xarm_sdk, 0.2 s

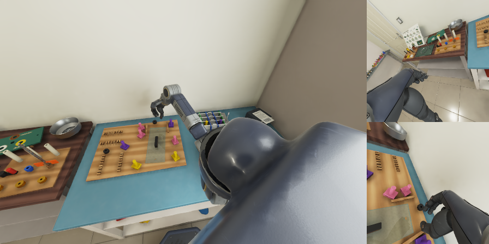R 579 -453 122, 0 0 -100, 100 -2 0, 23, tips 15 28 124, 23 66 125, 6 66 125, -10 40 66, -22 39 60. L 354 394 343, 0 0 -100, -100 0 0, 96, tips 15 12 123, 21 -106 124, 4 -106 125, -13 -107 122, -28 -104 102. Base. Head -52 44. Camera 83 -64 662, 44 -57 -70, -79 -62 0
right.set_servo_cartesian([579.3, -452.5, 121.8, 179.9, 0.0, 88.9])
right.set_gripper_position(205)
right.move_thumb(15.2, 27.9, 124.1)
right.move_index(23.5, 65.8, 125.3)
right.move_middle(6.0, 66.2, 125.5)
right.move_ring(-10.1, 40.3, 65.8)
right.move_little(-21.5, 38.7, 59.8)
left.set_servo_cartesian([354.3, 394.2, 343.4, 179.9, 0.0, -90.1])
left.set_gripper_position(850)
left.move_thumb(15.1, 12.1, 123.1)
left.move_index(21.1, -105.7, 124.2)
left.move_middle(4.0, -106.2, 125.3)
left.move_ring(-12.5, -106.9, 121.6)
left.move_little(-28.1, -104.4, 102.2)
base.move(0.0, 0.0, 0.0)
head.move(-51.9, 44.0)

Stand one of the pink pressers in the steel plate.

right.set_servo_cartesian([619.3, -417.6, 120.8, 179.7, -0.1, 92.6])
right.set_gripper_position(207)
right.move_thumb(14.4, 28.0, 124.1)
right.move_index(23.3, 65.7, 125.3)
right.move_middle(6.0, 66.3, 125.5)
right.move_little(-21.1, 39.2, 59.5)
left.set_servo_cartesian([354.3, 394.3, 343.6, 179.9, 0.0, -90.1])
base.move(-0.1, 0.1, 0.0)
